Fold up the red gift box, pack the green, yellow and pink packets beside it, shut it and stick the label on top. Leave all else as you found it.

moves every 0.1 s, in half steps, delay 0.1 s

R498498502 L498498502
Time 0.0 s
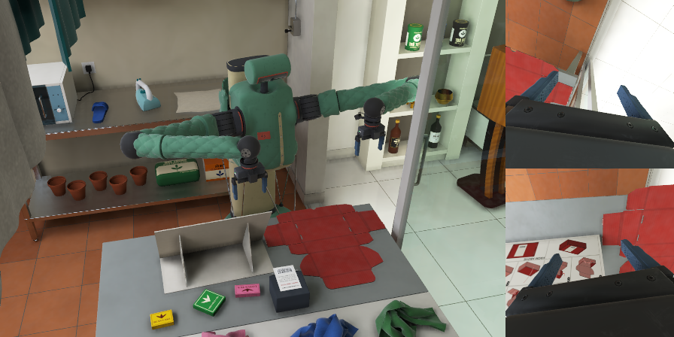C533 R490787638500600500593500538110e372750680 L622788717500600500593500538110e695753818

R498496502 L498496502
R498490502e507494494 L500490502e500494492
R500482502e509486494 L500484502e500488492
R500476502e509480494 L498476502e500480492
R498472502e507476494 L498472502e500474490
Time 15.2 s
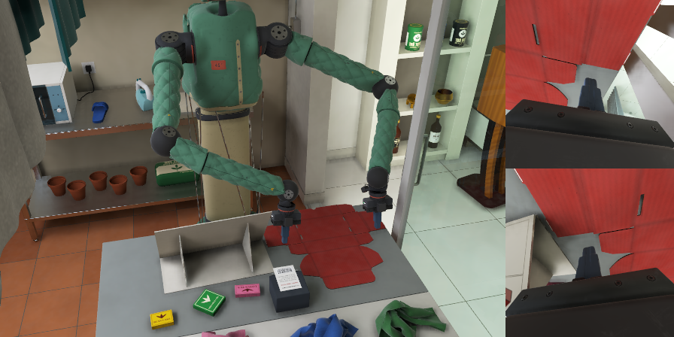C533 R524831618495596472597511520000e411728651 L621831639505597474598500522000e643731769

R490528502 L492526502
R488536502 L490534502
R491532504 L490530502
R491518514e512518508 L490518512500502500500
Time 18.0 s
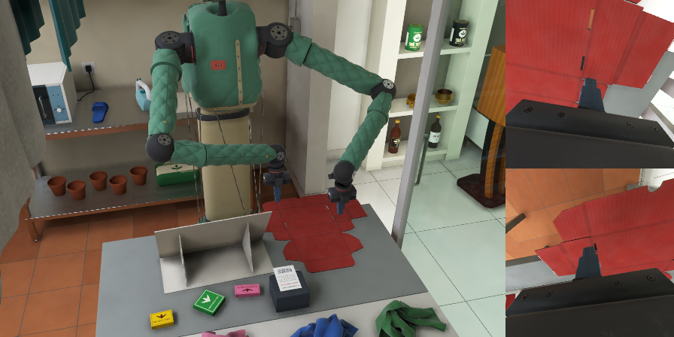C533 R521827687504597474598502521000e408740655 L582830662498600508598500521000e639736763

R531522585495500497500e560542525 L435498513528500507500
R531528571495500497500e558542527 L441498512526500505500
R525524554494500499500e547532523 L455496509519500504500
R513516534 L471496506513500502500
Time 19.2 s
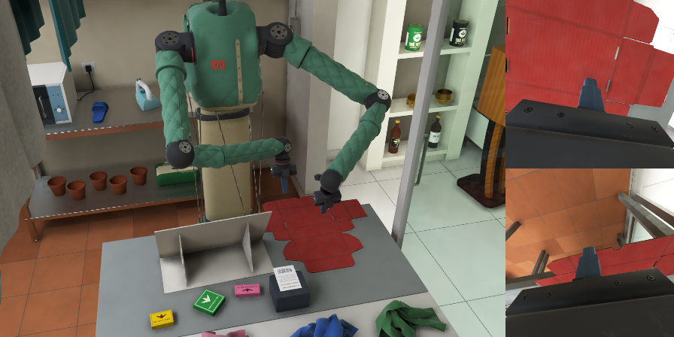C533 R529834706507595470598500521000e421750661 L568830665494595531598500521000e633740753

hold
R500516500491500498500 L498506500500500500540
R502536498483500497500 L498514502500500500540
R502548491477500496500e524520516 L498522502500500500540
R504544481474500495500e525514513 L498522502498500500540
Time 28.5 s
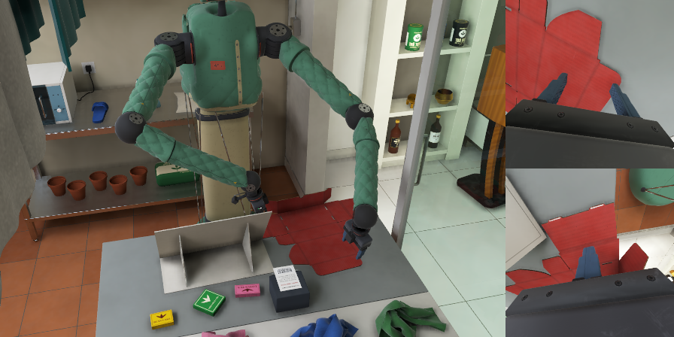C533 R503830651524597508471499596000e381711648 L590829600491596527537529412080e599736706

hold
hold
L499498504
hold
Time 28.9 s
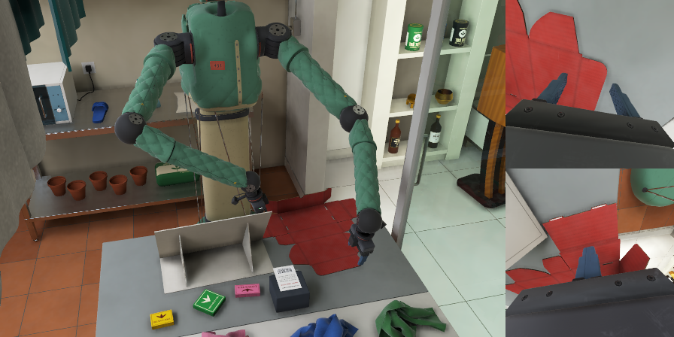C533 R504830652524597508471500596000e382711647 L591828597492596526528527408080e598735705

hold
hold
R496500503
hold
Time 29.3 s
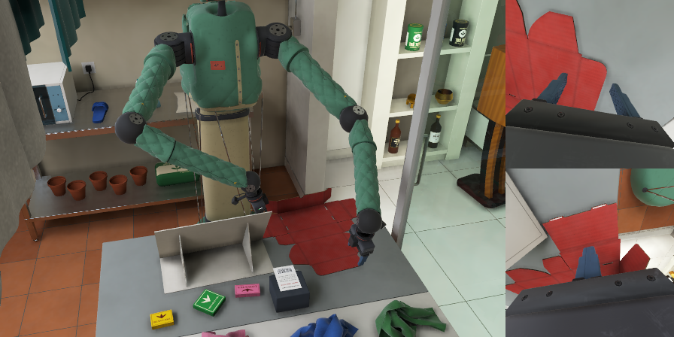C533 R503830651525597508471500596000e382711648 L591828597492596526528527408080e597736705

R498498502
hold
hold
R498510500500498500540
R498522500500498500540
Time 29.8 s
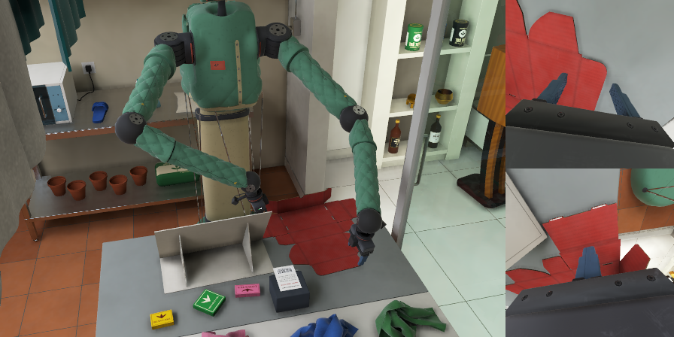C533 R504831651524597508471500596000e382712648 L591828597492596526528527408080e597736705

R498528498500498500540
R499528496500498500540e517522503
R500530498500498500540
R498526502500500500540 L495496503500502500500
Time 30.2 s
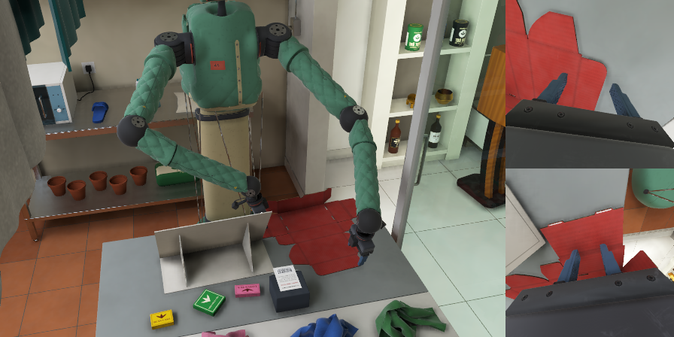C533 R504837651524597508469499595056e384715648 L591828597492596526528527408080e597736705

R493514518500506500524 L484496501500506500500
R491514528500512500500 L471498500500510500500
R488514543500514500500 L463498499500514500500
R489514547500514500500 L464496501500514500500
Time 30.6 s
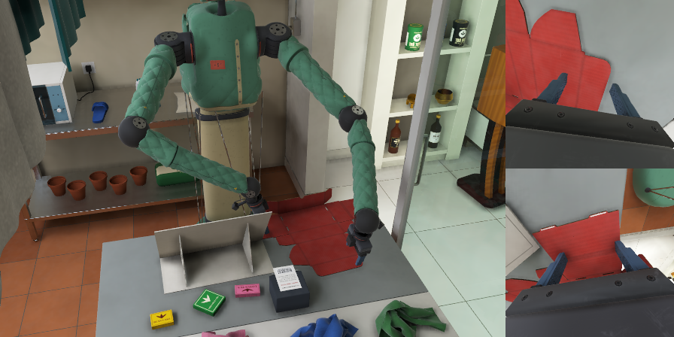C533 R503838653525597506474500597089e382717649 L587828597493596526523527407080e596736704

R491514536 L476494503
R496514521e511514502
hold
hold
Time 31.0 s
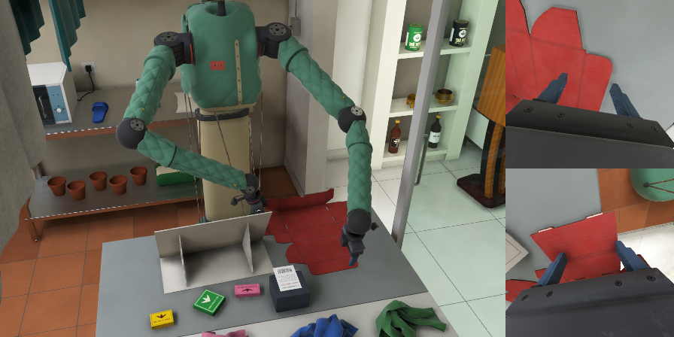C533 R502838658525597505479500598089e382717649 L583828597494596527519527406080e596736704

R499514506 L502498500
R498514502 L506496501500498500500
R501514494502498500500 L510498500500496498500
R502514487500496500500 L515502501500494498500
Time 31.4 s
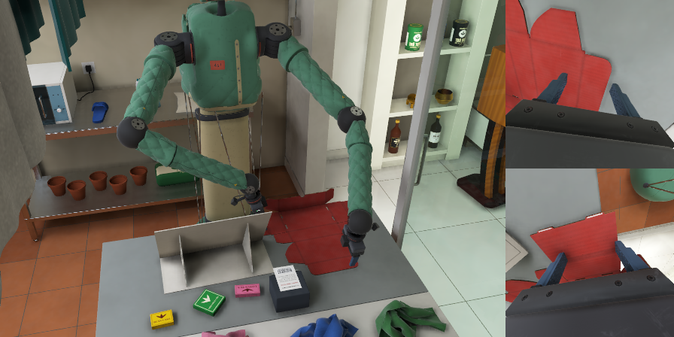C533 R502838658525597505479500598089e382717649 L585828597494596527520527406080e595736704

R503516483500494500500 L512508500500494500500
R501516484 L510512500
R500518488 L504514501500498500500
R498518492498498498500 L500512502
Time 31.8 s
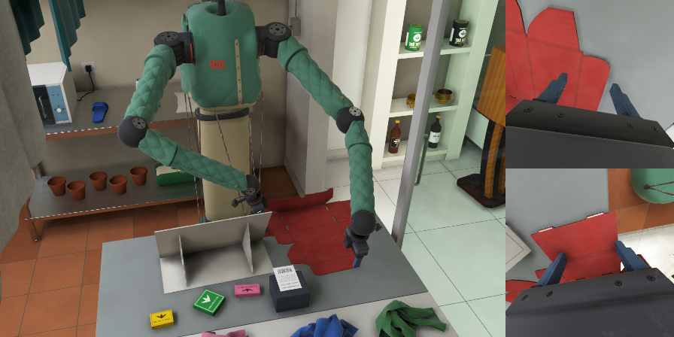C533 R503838655525597506476500597089e383717649 L587831596493596527523527407080e593738703

R497516495491498498500 L498510502
R497512495481500496500 L498506502
R495510497474500495500 L496504503
R497508496472500493500 L495500503502500500500
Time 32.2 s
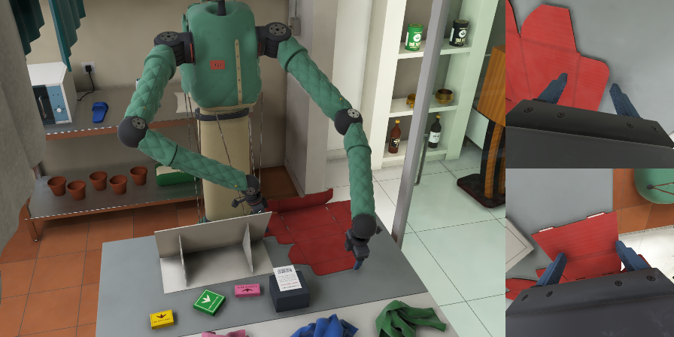C533 R503837655526596501475506597091e382717649 L588834596493596527523528407080e592739703

R497510495479500496500e503516504 L493494516506500501500
Re509514502 L491484528513500504500
L491480538517500505500
R497516495 L487472539519500504500
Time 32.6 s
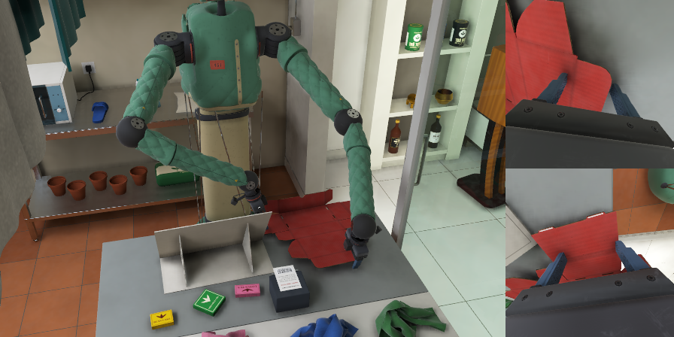C533 R503837655528596494476513596091e382716649 L587832600492594533523534409080e593739703

R497520495500500500500 L487456539515500503500e503488495
R497526495511500502500 L485438536509500502500e522482506
R497528495515500503500 L486428533e531478514
R497530495513500504500 L490424531e531476514
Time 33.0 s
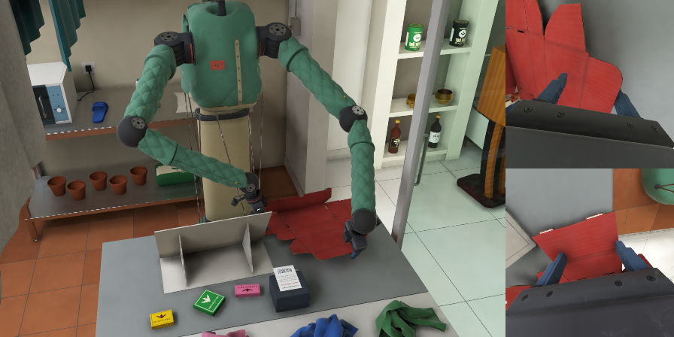C533 R503838655526597503475504597090e384715648 L585823607490591540523542412080e601734708

R497526495504502501500 L491418535
R495526497 L489414539
L487416546
L486418550
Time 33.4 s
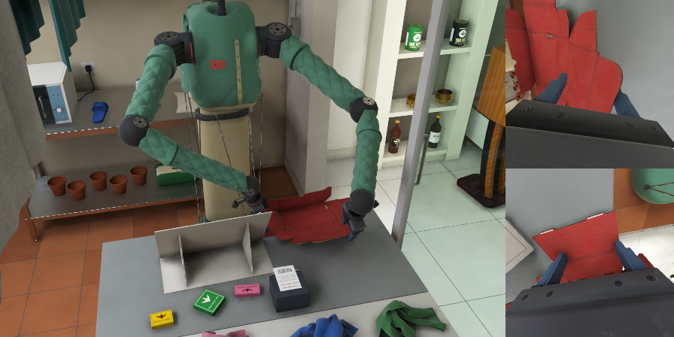C533 R503838655525597507475500597088e384715648 L583806615490591540522542412080e613728716

L486422550
L486434544e527478521
L491460526
hold
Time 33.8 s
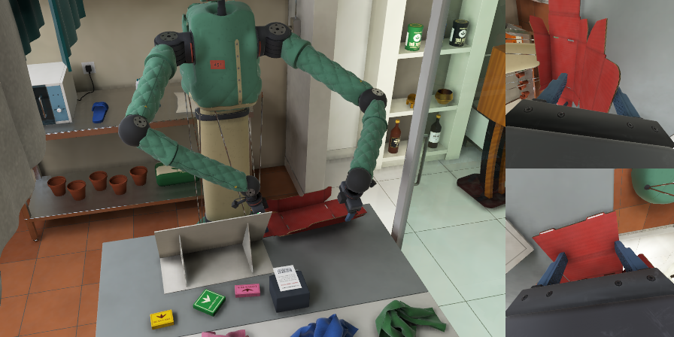C533 R503838655525597507475500597088e384715648 L580791624490591540522542412080e621724723

hold
L498498500
hold
L498496502500500500460
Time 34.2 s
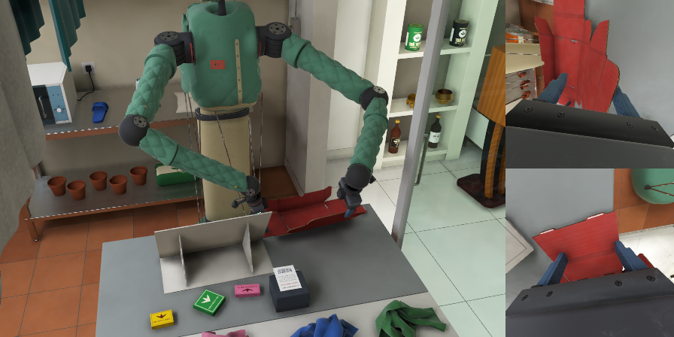C533 R503838655525597507475500597088e384715648 L580791625490591541522542412080e621724723

L498496502500500500460
L498496500500500500460
L498496500500500500460
L496498501500500500460
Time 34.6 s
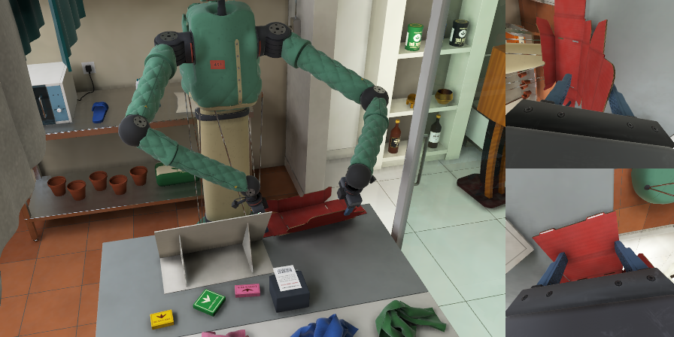C533 R503838655525597507475500597088e384715648 L580791625490591541522542412044e621724723

L496498503500500500463
hold
hold
L497490515496500499500
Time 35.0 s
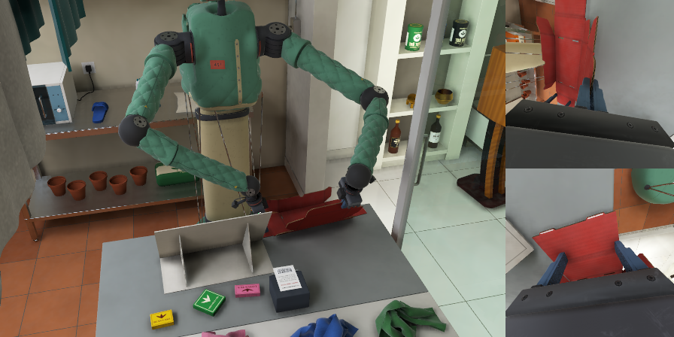C533 R503838655525597507475500597088e384715648 L580791625489591541523542412003e621724723

L497474544485498495500
L494460573474494493500
L492454593470494492500
L486458603469494488500e566474603
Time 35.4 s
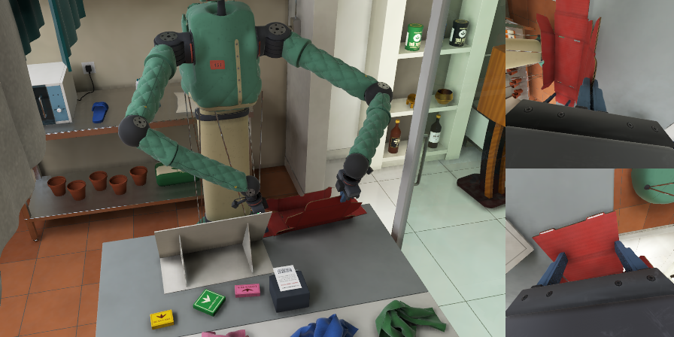C533 R503838655525597507475500597088e384715648 L579785634490596528528529409002e634721740

L479470600467498486500
L473482597466500484500
L469492600466500484500
L470504602466502484500
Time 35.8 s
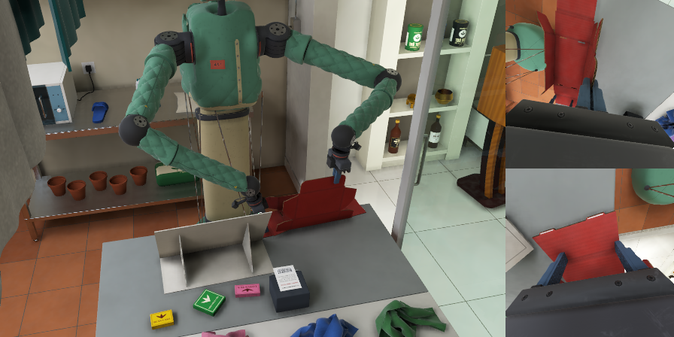C533 R503838655525596507474500597088e384715648 L574780655498600502532502405002e645716762

L471514600466502484500
L473524599464502485500
L475534597466502484500
L474544595466502484500
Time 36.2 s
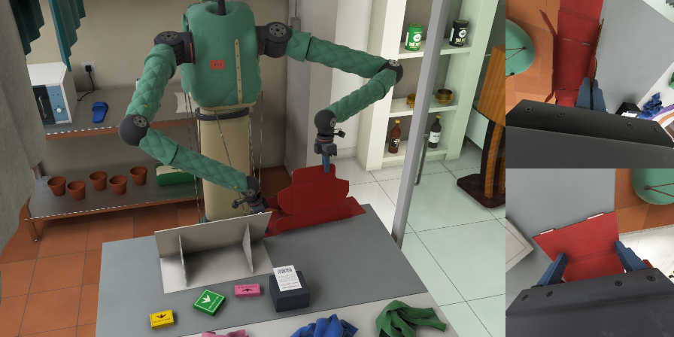C533 R503838655525596507474500597088e384716648 L567782675507596474532473409002e650715781

L476552593466502484500
L480560586466502484500e504516558
L482570581466502482500e499526547
L486556560474502485500
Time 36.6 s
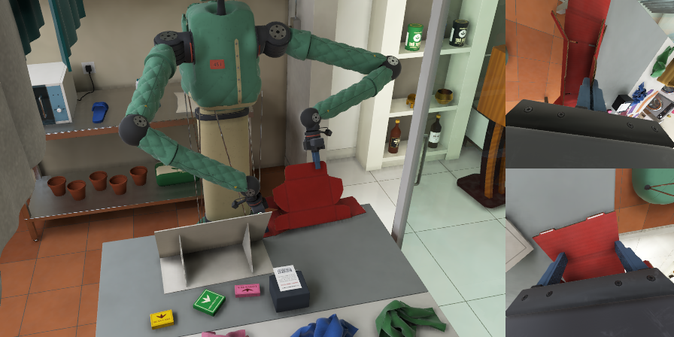C533 R504838654525596507474500597088e384716648 L561793692515585450529448420002e651719794

L498522523494502491500
L515484483514502499500
L525458450529502504500
L531446431538502507500
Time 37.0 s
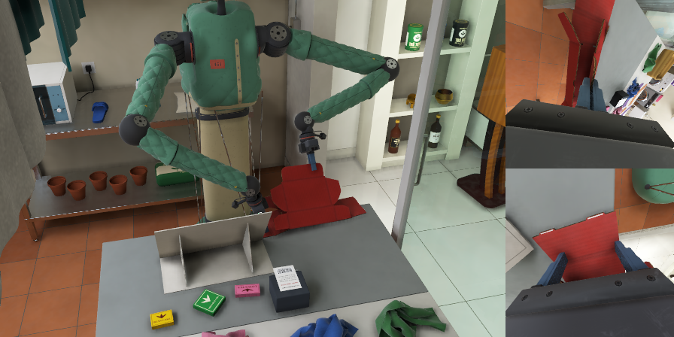C533 R504838654526596507475500597088e384716648 L561795694516583447528445421002e651718793

L533446420542500508500
L532456418538500509500
L531466420535500509500
L524480438528500507500
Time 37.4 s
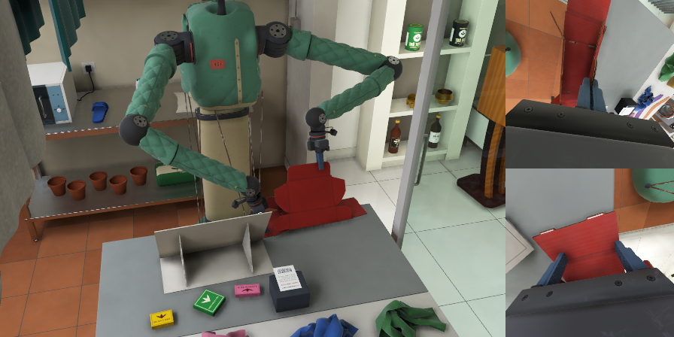C533 R504838654526596506476500597088e384716648 L566784678509595471530470410002e650715780

L515492464
hold
hold
hold
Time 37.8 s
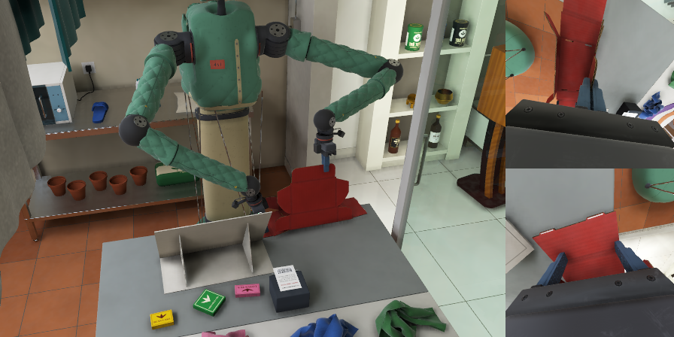C533 R504838654526596506476500597088e384716648 L569782672506598480531479407002e649715776

L510510500524518505538
L517514494545540509500e488496449
L527512480546562513500
L524498467534578518500
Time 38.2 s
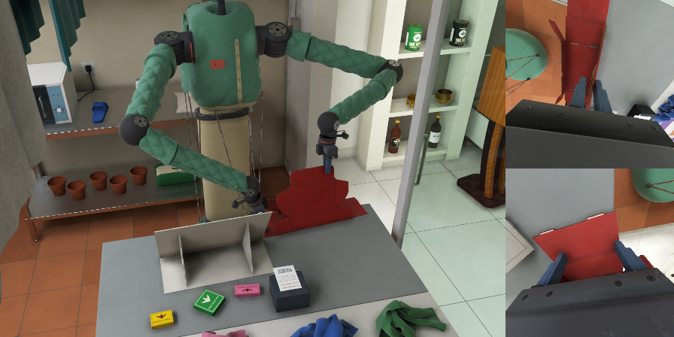C533 R504838654526596506476500597088e384716648 L571784671499600499513499401037e647715769

L523490463526586519500
L521490461522588520500
L518494458519588525500
L514500456517588531500
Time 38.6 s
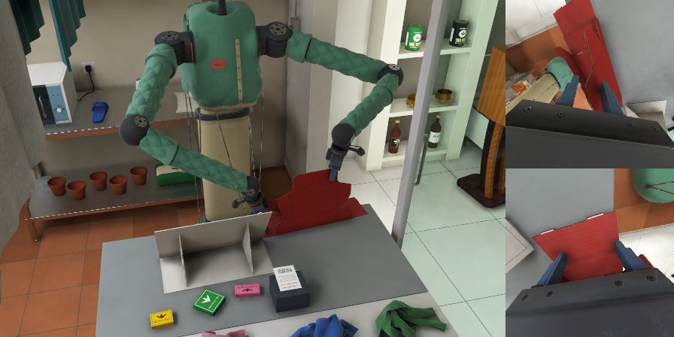C533 R504838654526596506476500597088e384716648 L577783662491597522453515413040e643716757

L509506455515586536500e467514429
L508510458513580536500
L500530459506560540500
L493554463500534543500
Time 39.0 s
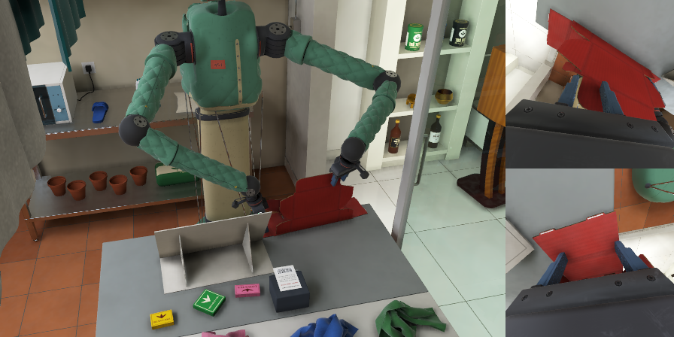C533 R504838654526596506476500597088e384716648 L579785653484590540410503457040e637720745

L487578468492512542500
L484598473485498538500
L477626478473490536500e486570523
L476614474462486532500e493562538
